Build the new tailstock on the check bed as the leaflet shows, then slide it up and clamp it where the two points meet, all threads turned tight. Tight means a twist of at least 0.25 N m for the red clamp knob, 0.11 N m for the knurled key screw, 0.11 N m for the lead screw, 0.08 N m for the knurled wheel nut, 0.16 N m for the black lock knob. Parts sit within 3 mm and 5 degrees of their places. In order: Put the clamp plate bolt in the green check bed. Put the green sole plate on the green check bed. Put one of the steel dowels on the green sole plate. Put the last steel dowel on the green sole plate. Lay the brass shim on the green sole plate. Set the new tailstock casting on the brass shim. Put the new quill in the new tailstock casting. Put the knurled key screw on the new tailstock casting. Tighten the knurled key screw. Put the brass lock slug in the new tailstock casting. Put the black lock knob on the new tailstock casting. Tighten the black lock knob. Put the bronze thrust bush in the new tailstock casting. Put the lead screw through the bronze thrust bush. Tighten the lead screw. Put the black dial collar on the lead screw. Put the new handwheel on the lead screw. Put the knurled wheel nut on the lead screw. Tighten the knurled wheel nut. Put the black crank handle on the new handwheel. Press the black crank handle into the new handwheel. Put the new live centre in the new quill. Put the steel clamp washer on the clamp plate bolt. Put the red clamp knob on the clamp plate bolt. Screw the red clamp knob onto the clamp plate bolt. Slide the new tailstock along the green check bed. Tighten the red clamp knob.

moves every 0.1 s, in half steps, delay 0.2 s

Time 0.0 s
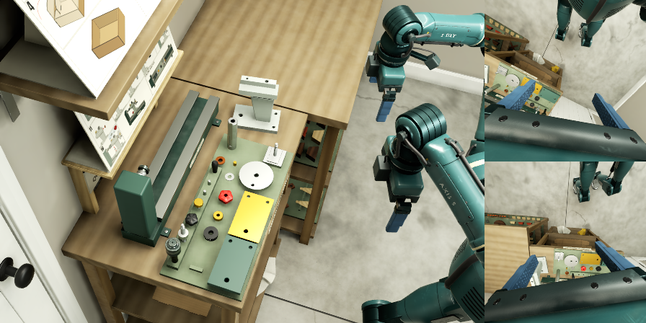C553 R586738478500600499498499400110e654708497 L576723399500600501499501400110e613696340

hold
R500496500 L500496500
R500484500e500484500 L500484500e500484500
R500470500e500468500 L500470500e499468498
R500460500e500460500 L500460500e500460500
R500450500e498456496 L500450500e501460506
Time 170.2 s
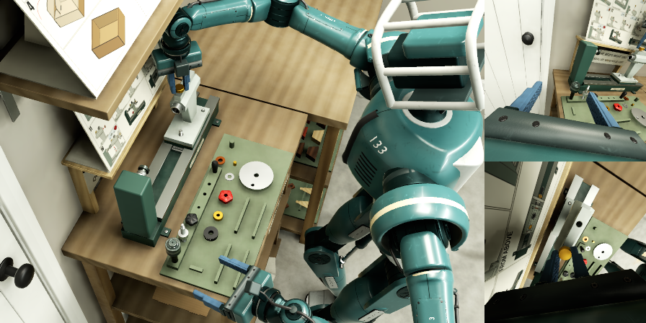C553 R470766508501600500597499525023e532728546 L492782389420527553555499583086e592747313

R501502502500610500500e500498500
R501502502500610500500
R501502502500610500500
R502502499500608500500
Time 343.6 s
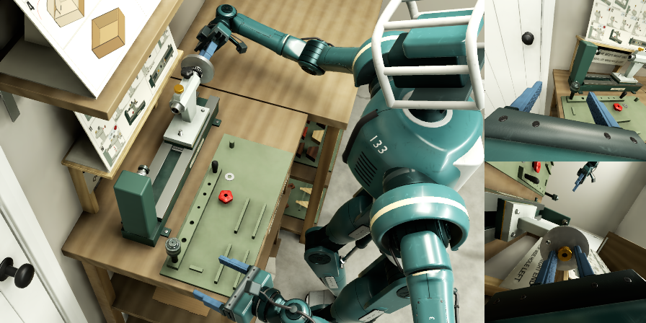C553 R481778542468499405562424480033e563779556 L492782389420527553555499583086e592747313

R500500500505500515500
R500500500479500437500e508494512
R500500500467498403500
R500500500464498396500
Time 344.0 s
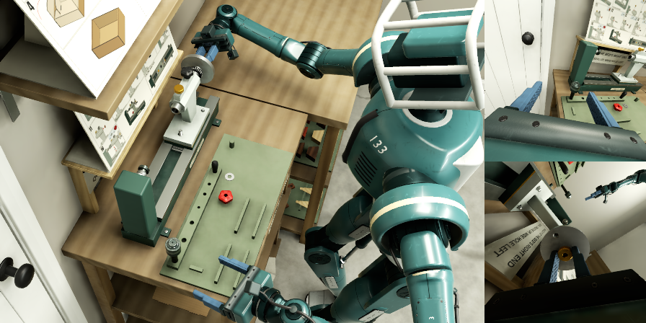C553 R481778542468499405583451473026e562781554 L492782389420527553555499583086e592747313

R502500499464500396500
R502500499465500397490
R502500499465498397500
R500500500465498397500e507486515
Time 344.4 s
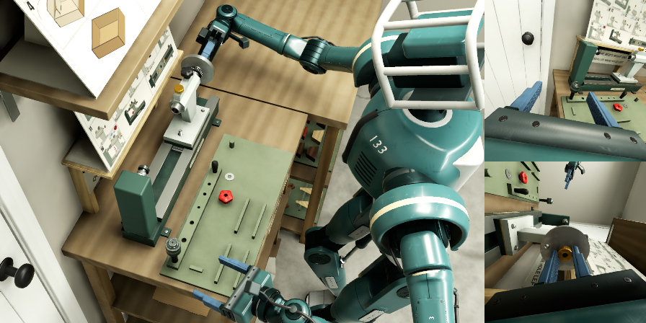C553 R481778542468499405521402494026e564779557 L492782389420527553555499583086e592747313

R502500499465498397500
R502500499464498396500
R502500499464498396500
R501498497465498397500
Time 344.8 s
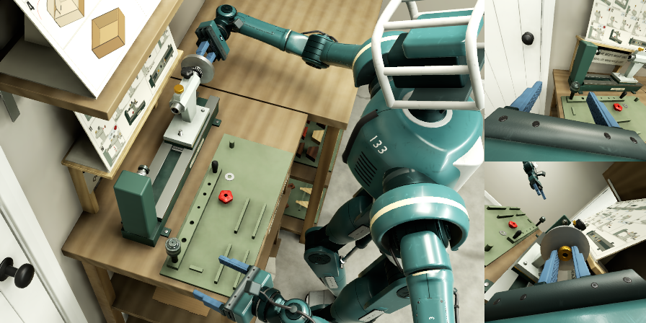C553 R481778542468500405446418519025e565777560 L492782389420527553555499583086e592747313

R501498497465498397500
R501498497465498397500
R499498498465500397500e506484513
R499498498465500397500
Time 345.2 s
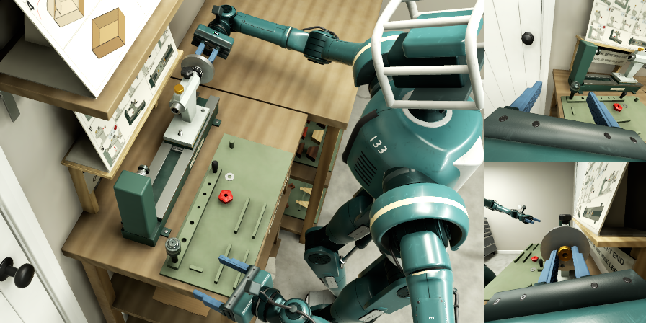C553 R481778542468499405406488532025e566775562 L492782389420527553555499583086e592747313

R499498498465498397500
R499498498465498397500
R499500498464500396500
R499500498466500404500
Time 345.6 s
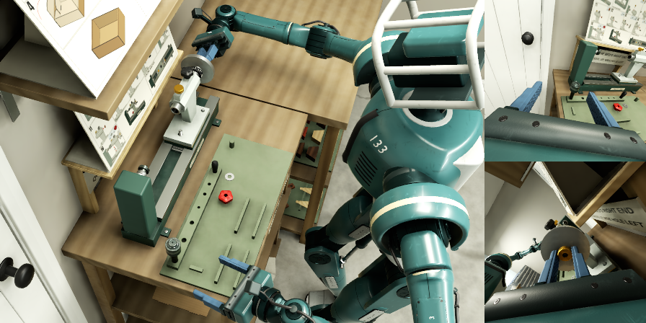C553 R481778542468500405429566524025e567772564 L492782389420527553555499583086e592747313

R499500498480500441500
R499500498494500481500
hold
hold
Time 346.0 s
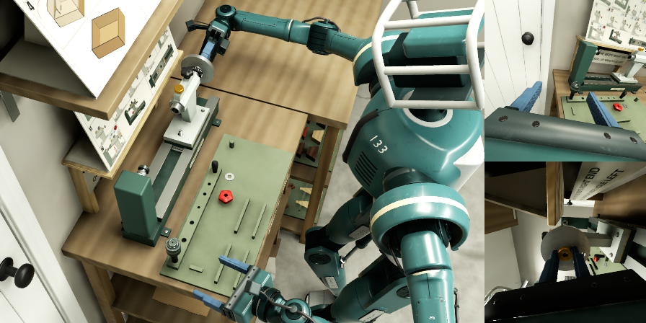C553 R481778542468500405476597508025e568770566 L492782389420527553555499583086e592747313

R499500498515500544510e497502499
R499500498528500588508
R500500500535500603500
R501502502536500604500
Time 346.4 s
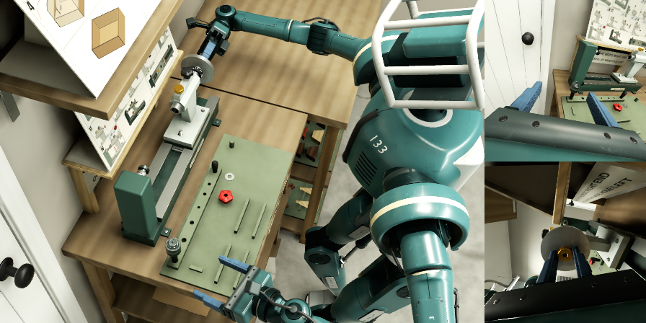C553 R481778541468499405455588515033e568770566 L492782389420527553555499583086e592747313

R501500502536500604500
R500500500535502603500e499510494
R500500500535502603500
R500500500536500604500
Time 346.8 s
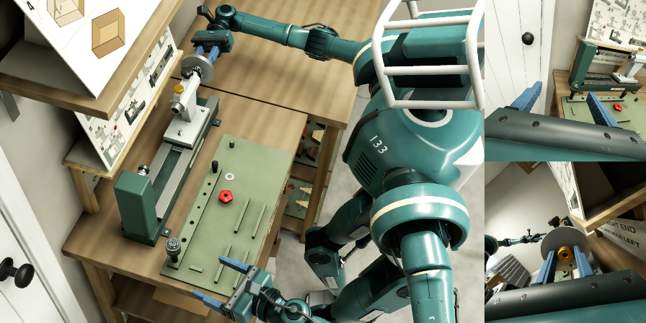C553 R481778542468499405408523531033e567773563 L492782389420527553555499583086e592747313

R500500500535500603500
R500500500535500603500
R502500499535500603500
R500500500535500603500e495508494
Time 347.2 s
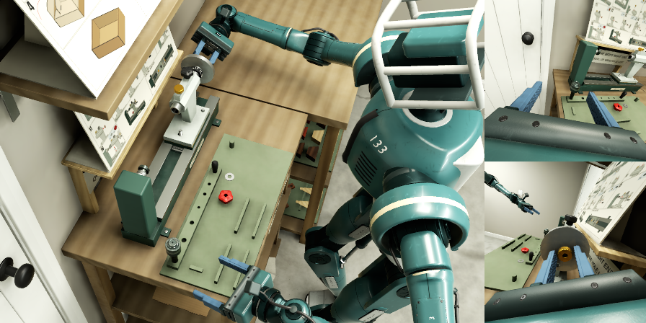C553 R481778542468500405422443527033e566775561 L492782389420527553555499583086e592747313

R500500500536500604500
R500500500536500604500
R500500500535500603500
R500500500535500603500
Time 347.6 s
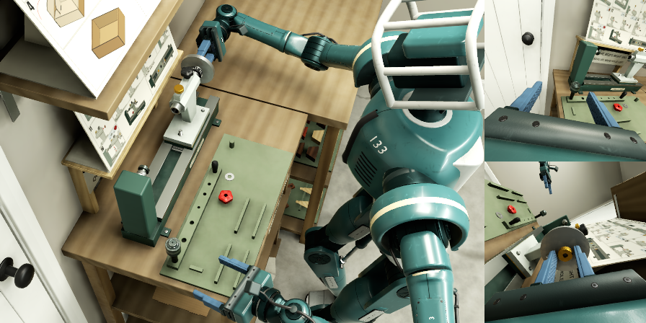C553 R481778542468499405488401504033e565778559 L492782389420526553555499583086e592747313

R500500500535500603500
R500500500533500603500e495502494
R500500500536500604500
R501500502531502589485
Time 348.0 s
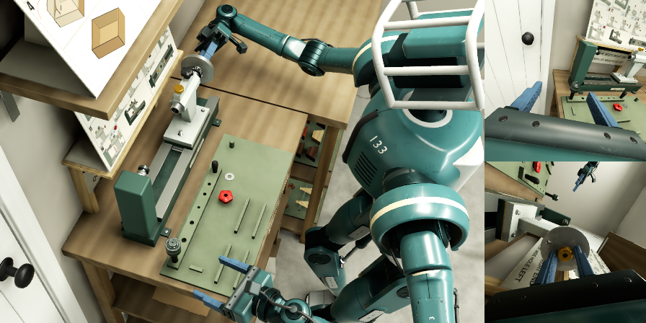C553 R481778541468499405562424480033e563780556 L492782389420527553555499583086e592747313

R500500500505500515500
R500500500479500437500
R499500498467500401500
R499500498464500396500
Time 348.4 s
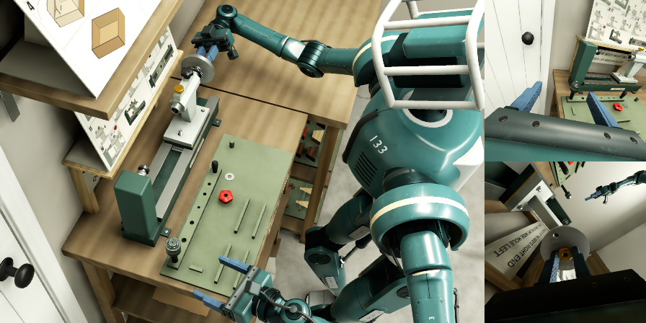C553 R481778542468499405583451473026e562780555 L492782389420527553555499583086e592747313

R499500498465498397500
R499500498465498397490
R499500498464500396500e509488516
R499500498464500396500
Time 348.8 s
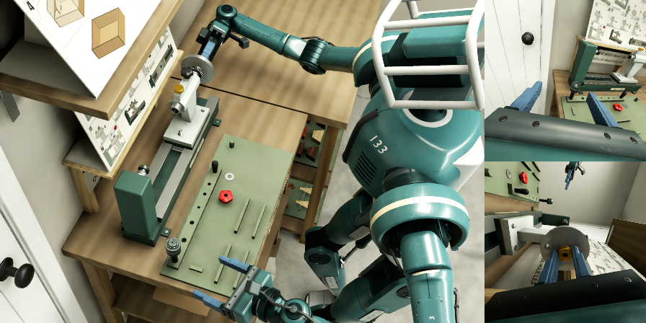C553 R481778542468499405522403494026e564779557 L492782389420527553555499583086e592747313

R499500498465498397500
R499500498465498397500
R499500498465500397500
R501500497465500397500
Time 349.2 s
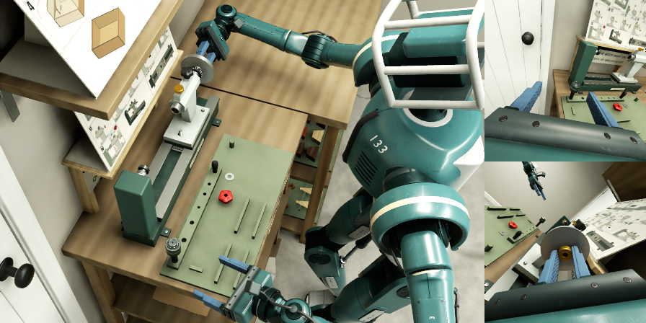C553 R481778542468499405446418519026e565777559 L492782389420527553555499583086e592747313

R499500498464498396500
R499500498464498396500
R501500497465498397500e507484515
R501500497465498397500
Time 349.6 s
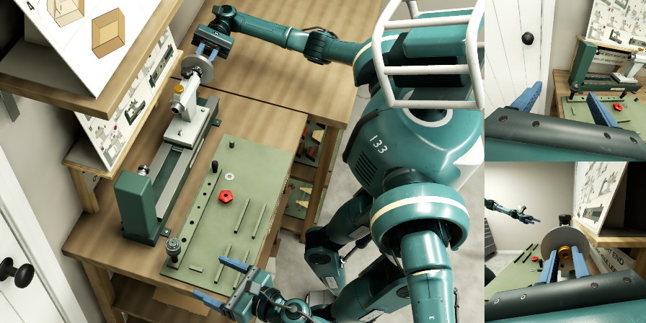C553 R481778542468499405406489532026e566775561 L492782389420527553555499583086e592747313

R501500497465498397500
R501500497465498397500
R501500497464498396500
R501500497467498403500
